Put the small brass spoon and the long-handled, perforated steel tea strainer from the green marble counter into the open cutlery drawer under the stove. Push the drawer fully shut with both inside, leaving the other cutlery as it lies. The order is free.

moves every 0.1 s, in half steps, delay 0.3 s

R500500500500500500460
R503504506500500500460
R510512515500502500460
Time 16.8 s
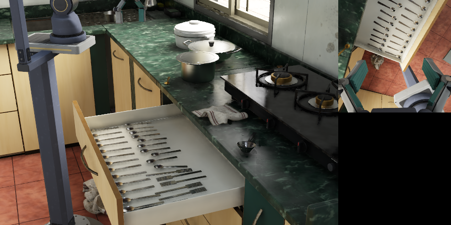C524 R465597652501599483433488427096e402501674

R521526531499506494500
R535544547498512488460
R546560556499522480460
R553574561504532469460
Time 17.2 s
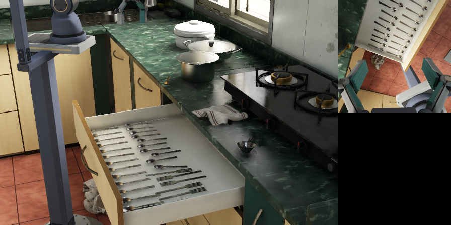C524 R467600656502598483431489428089e405501674

R554578563513534464460
R549576562525534464463
R543570558534532471500
R537568557541530478500
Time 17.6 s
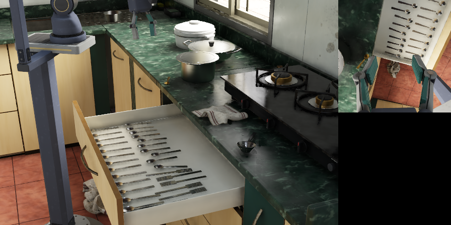C524 R478615669518597484417506445055e420503675

R530566554545528487500
R528564551548526495500
R525562549549524505500
R521560549547522517500
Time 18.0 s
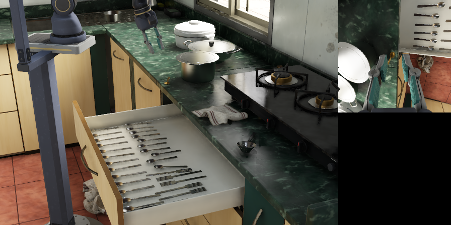C524 R486631681532595505410532471027e438509674

R519560548544520526500
R517562546539518533500
R515564546531516536500
R515564546521514533500
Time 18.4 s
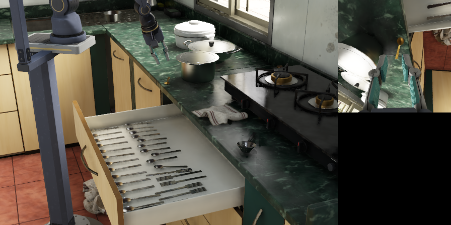C524 R490645692524592532404526498027e456524652

R511554537512508525500
R508538525506504513500
R504522512
hold
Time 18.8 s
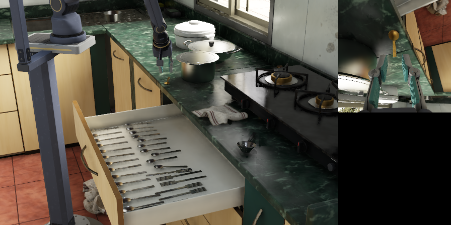C524 R493658702506589546400502510027e468545642

R502500500
hold
hold
R500502500
R500508502500500500493
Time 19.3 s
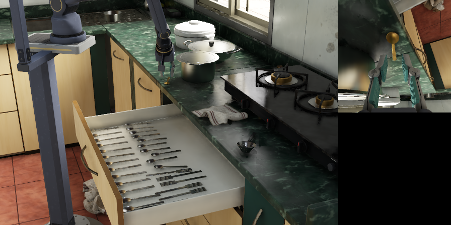C524 R494661704505588547401500511027e469548642

R501510504
R501510504
R500510502
R500510502
R501510504
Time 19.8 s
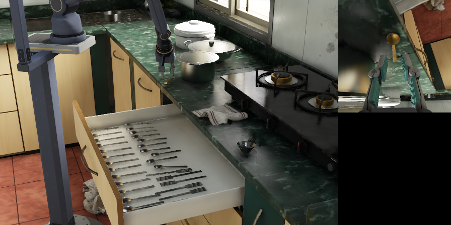C524 R494662704505588547401500511027e471550643

R501510504
R500510502
R500510502500498500500
R500510502
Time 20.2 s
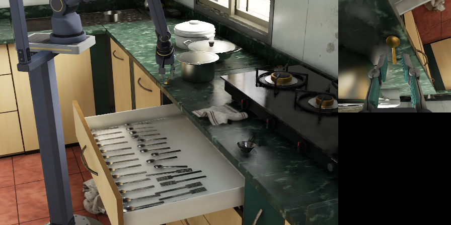C524 R494665705505588547401500511024e472551644

R500510502
R500508500
R500510500
R500512500
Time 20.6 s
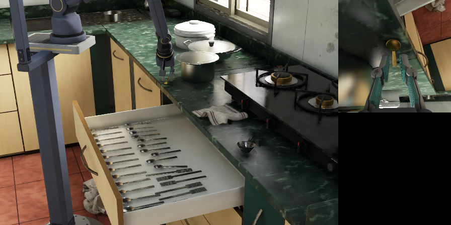C524 R494667705505588547400500510020e473553644

R500500500
hold
hold
hold
hold
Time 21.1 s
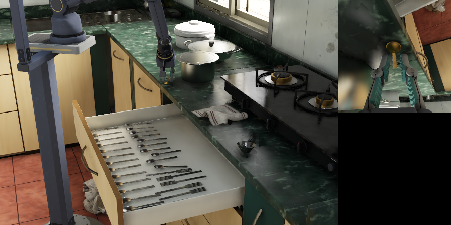C524 R494667705505588547400500510020e473554644

hold
R500500500500500500490
R500500500500500500490
R500500500500500500490
hold
hold
R500500500500500500485
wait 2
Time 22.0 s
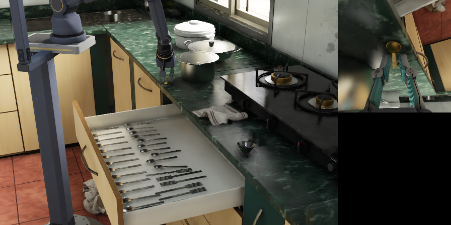C524 R494667706505588547400500510012e473554644

hold
hold
hold
hold
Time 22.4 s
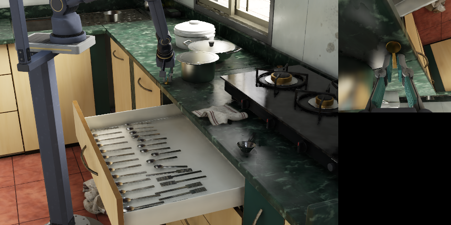C524 R494667706505588547400500510006e473554644

hold
hold
R500498498
R497490496
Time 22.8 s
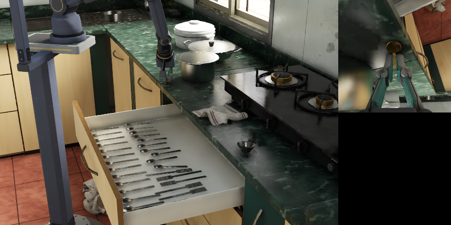C524 R494667706505588547400500510005e473554644

R495480495
R493466491
R492462489
R493470491
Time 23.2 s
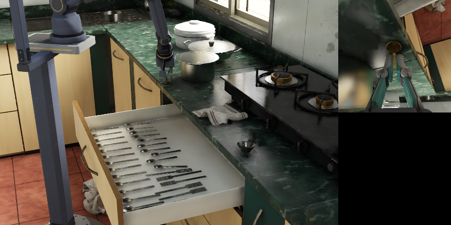C524 R494666705505588547400500510005e472552644

R495482495
R498492498
hold
hold
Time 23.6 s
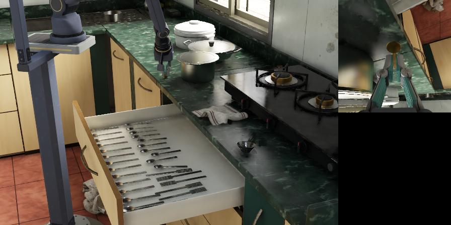C524 R492659703505588547400500510005e468546641

R491498493500502500500
R479496483
R470498458500508500500
R464504434500514500500
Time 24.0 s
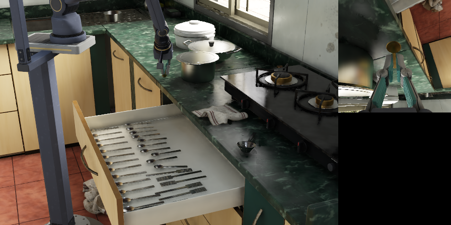C524 R492658703505588547400500510005e467545641

R465512412500522500500
R471522395500530500500
R478534388500536500500
R488542389500540500500
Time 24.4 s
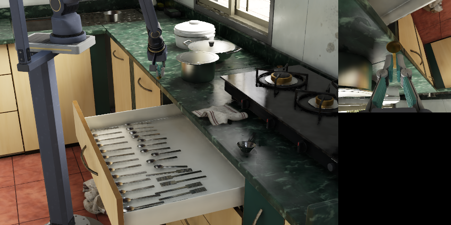C524 R485658692509588546402500518005e460544631

R500548391498544502500
R509552394498546500500
R521556396498548500500
R532560398500548500500
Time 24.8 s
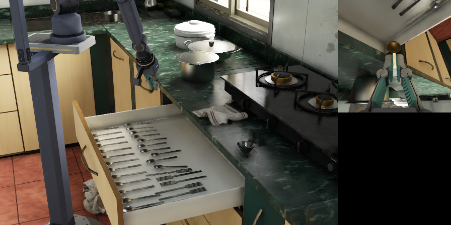C524 R481666667521588543411500545005e447551614

R543560405500548500500
R551558408498546500500
R560558412498544500500
R567556418498542500500
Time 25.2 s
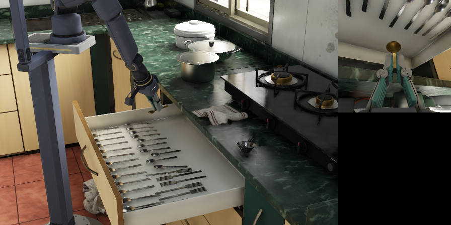C524 R487679645534588533432499574005e440564605

R571554421498538498500
R574552425498534498500
R568548438498526500500
R556544452498520500500
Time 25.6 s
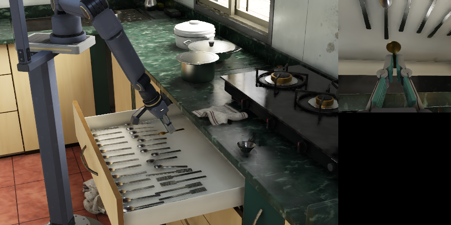C524 R500692626543588520460499591005e443577604

R540536470500512498500
R526530486500506498500
R514522496
R504514499498500500519
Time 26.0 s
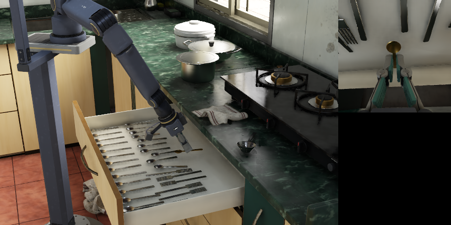C524 R513703613545588511477500597005e448590607

R502506502
R500502502500500500500
hold
hold
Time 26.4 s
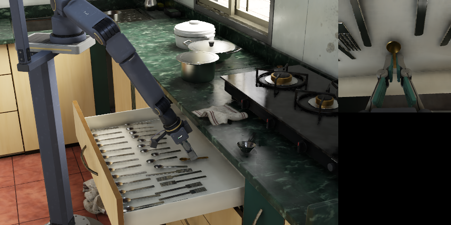C524 R515707612546588510478500598005e449594609

hold
hold
hold
hold
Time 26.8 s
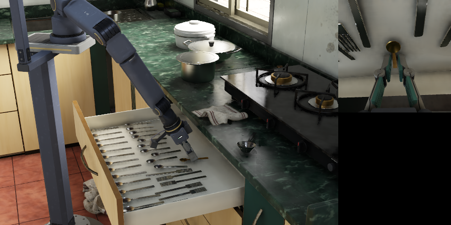C524 R515707612546588510479500598020e449594609

hold
R497488496498498498500
R493476491495494497500
R487464482491484493500
R486454472484476490500
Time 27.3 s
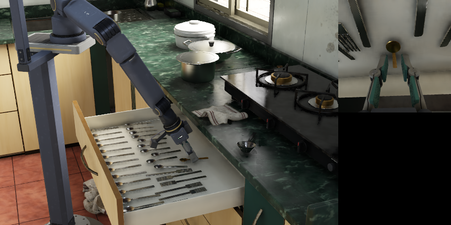C524 R515706612546588510478501598025e449593608

R489448463476468487500
R490450461472462486475
R490452459468460486500
R494452458468462486500
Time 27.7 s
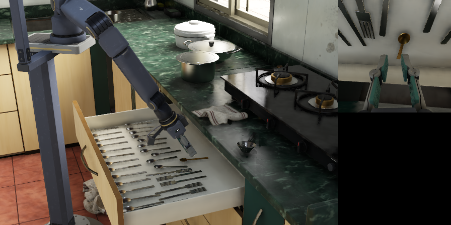C524 R513697606551586507462515591025e442586604

R497454462466462487500
R499456464464464487500
R501456464464464487500
R503458465464464489500
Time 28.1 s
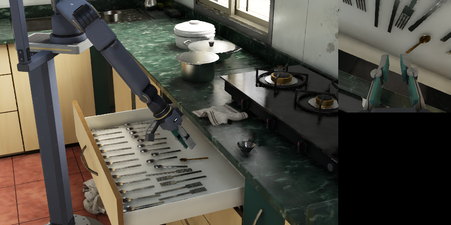C524 R511686597558581503440540570014e433580599

R509458466462468491500
R514458468460468492500
R518458469458468492500e505474505
R522460471459470494500
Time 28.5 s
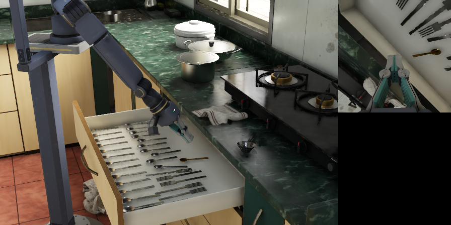C524 R512676589565576497430561538000e429575598

R527462474457470494500
R531464475457472496500
R539468476455472498500
R545468477455474498500
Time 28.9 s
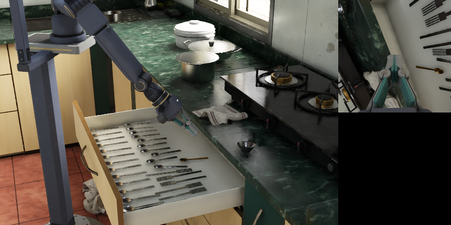C524 R517668583570570489429570499000e432568600

R549472479453474499500
R554476480454476501500
R558478482454478503500
R562480481452478505500
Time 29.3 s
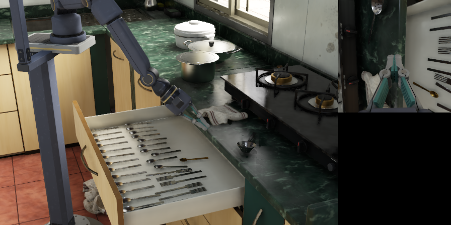C524 R526661578574564481434564461000e444563607

R568486482452478505500e559522544
R570492484452480507500e557534544
R572498481451482509500e556546549
R576504481453484509500
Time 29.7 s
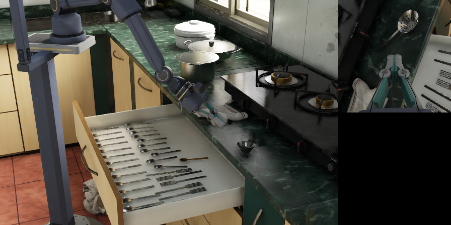C524 R540656574577558473443543430000e458566617

R572512483459486508500
R565520487465488509500
R545522489477492505500
R523522493488498502500
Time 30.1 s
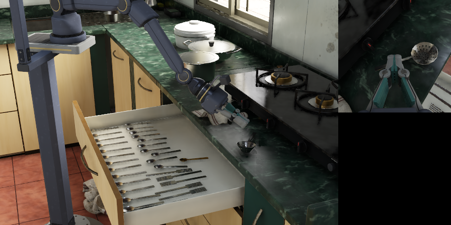C524 R556657570577552464452511413000e468578626

R507516493
hold
hold
hold
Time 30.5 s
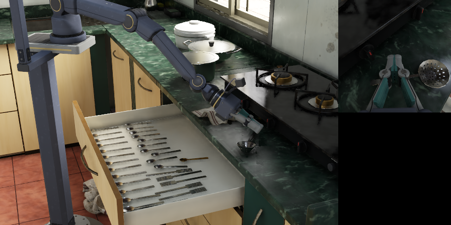C524 R563661569577550461455500411000e469591628

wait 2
R500506498
R500510498
R500518498
R500528498
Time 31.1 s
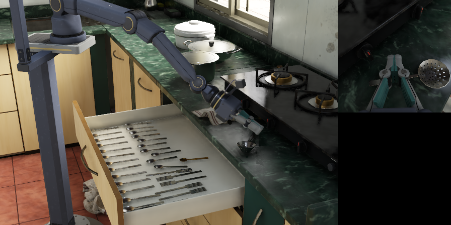C524 R563661569577550461455500411000e469592628

R500524498
R500516500
R497510505500498500500
R489504510e503474495
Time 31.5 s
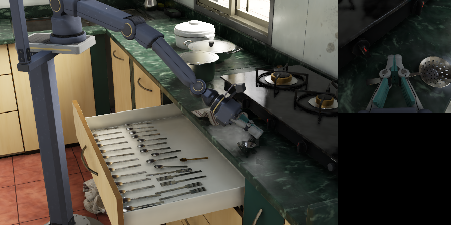C524 R563666568577550461454500411000e467598628

R478500515
R466502515
R459502512e518448516
R454500507500502502500e514456514
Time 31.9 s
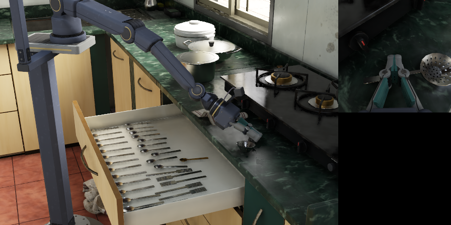C524 R561667569578550461455500411000e468594628

R454500501e510464511
R455500494e505474507
R460494492
R468486490502502502536
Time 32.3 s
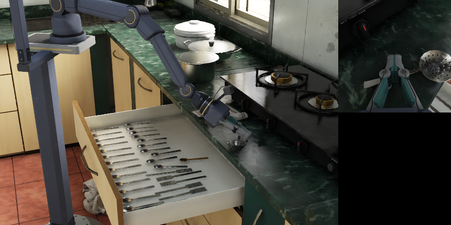C524 R552667571577550460454500411000e471584631

R481474495505510507500
R493466505508520515500
R493470509513528520500
R492482511518534524500
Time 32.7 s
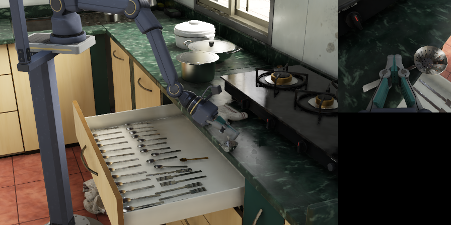C524 R544665570576551460453500412000e472577631

R490488512520536523500
R489490510519534521500
R489492510519532519500
R492494511519528518500
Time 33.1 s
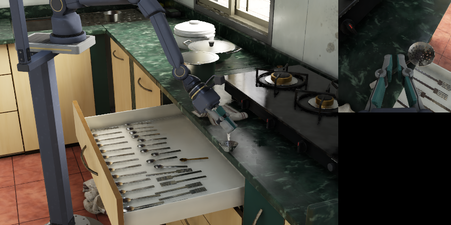C524 R542659572557566452435501424018e474567638

R493494507514520512500
R494498503509512507500
R496500501505506503500
hold
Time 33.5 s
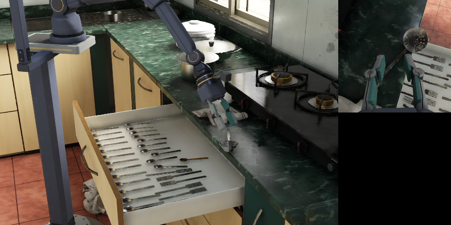C524 R540657574536580451420500441036e475566640

R500500500
hold
hold
R500502500500504498500
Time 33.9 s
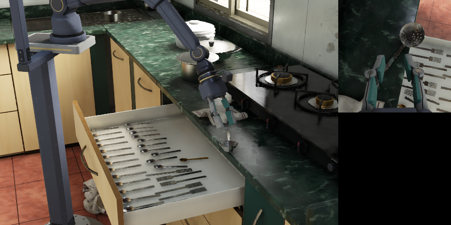C524 R539657574532582452417500444036e475566639

R502504500502510498500
R502506500501516496500
R502508498501522494500
R504510497503528493500
R504510499503530492500
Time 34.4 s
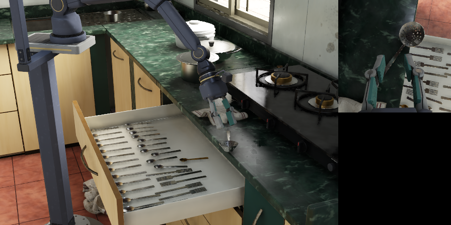C524 R540658574530581451413502450036e476568641

R504512499501532492500
R504512497501532492500
R504512497501530492500
R504514497501528492486
